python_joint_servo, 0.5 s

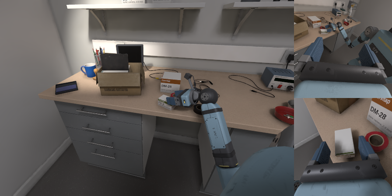R joints 0 19 41 124 -124 75 -26, 482 -558 1046, 92 14 -37, 15 -99 0, 74. L joints 62 12 -25 96 -64 78 -25, 547 32 1359, -33 -94 -8, -94 32 13, 94. Torso joints 318. Camera 134 -60 1411, 63 -57 -53, -67 -74 0
right.servo_j([-0.005, 0.338, 0.719, 2.161, -2.171, 1.300, -0.454])
right.gripper.move(0.074)
left.servo_j([1.087, 0.208, -0.434, 1.676, -1.120, 1.365, -0.440])
left.gripper.move(0.094)
torso.move(0.318)

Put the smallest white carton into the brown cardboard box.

right.servo_j([-0.034, 0.285, 0.704, 2.114, -2.175, 1.234, -0.538])
right.gripper.move(0.065)
